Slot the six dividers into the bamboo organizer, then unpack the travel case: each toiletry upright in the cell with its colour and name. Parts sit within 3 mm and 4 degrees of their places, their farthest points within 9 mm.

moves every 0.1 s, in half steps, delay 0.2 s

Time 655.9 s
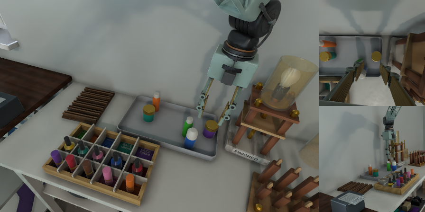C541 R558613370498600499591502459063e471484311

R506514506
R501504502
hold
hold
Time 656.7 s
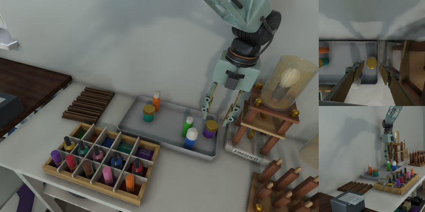C541 R562618373500600501591500459063e473487312

R500536500
R500528500
R500518500
R500504500
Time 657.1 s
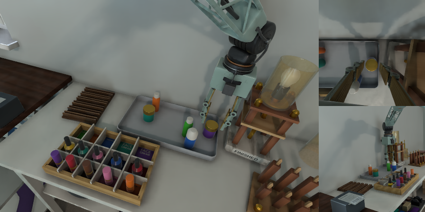C541 R562626373499600500591501459063e474492313

hold
R500500500
R500500500499500498479
hold
hold
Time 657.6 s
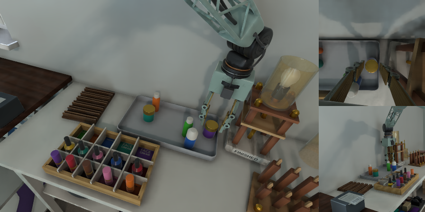C541 R562628373500600500591500459063e474492313

hold
hold
hold
hold
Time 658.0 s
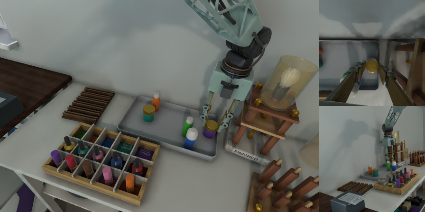C541 R562628373500600500591500459050e474492313

hold
R500476500
R496448498
R487416494
R476404489
R455404479
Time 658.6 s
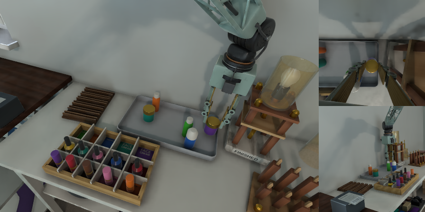C541 R561618373501600501591499459050e471484311

R437416469499500503500
R420442461
R410462456
R403486453
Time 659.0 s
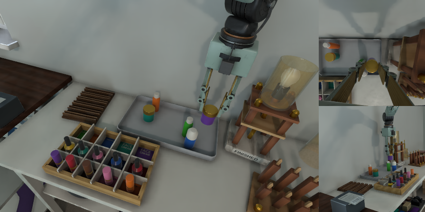C541 R548600367502600502591499459050e460461305

R400500453
R400512453
R400518453
R401522454
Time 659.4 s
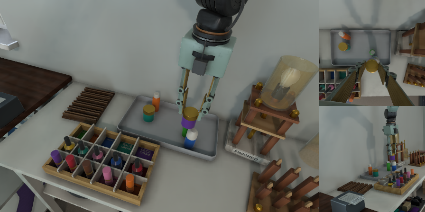C541 R527599356502600502591498459050e448444299

R401526454
R404530455
R410536456
R432540468
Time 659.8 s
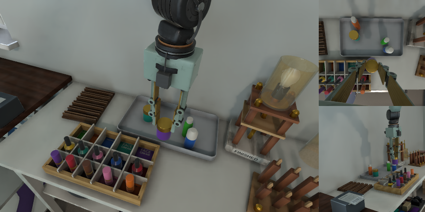C541 R505605346502600501591499459050e439434296

R459538481
R483526492
R496512498
R500504500
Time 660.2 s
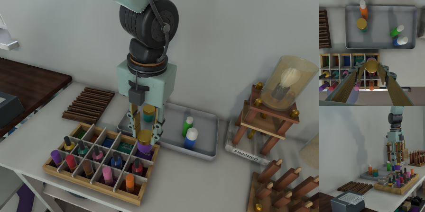C541 R495612342501600501591500459050e438434297

hold
hold
hold
R500514500499500498500
R500530500
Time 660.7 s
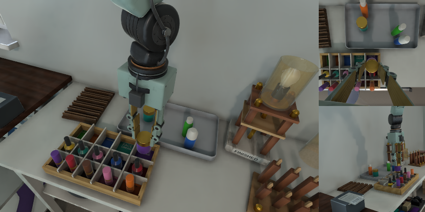C541 R495613342500600500591500459050e438434297

R501542502499500498500
R500544500
R500538500
R501528497
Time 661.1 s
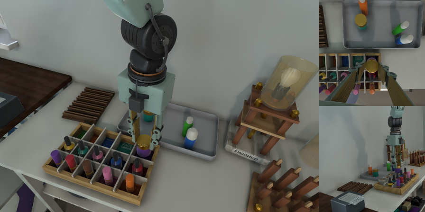C541 R495620342501600499591499459050e442439301

R499514498
R500510500500500500510
R500504500500500500509
hold
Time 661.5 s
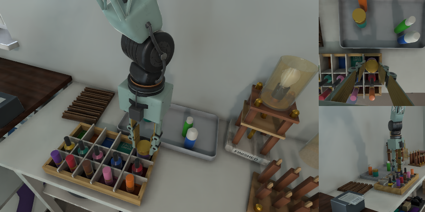C541 R495626341501600500591499459050e444442302

hold
hold
hold
hold
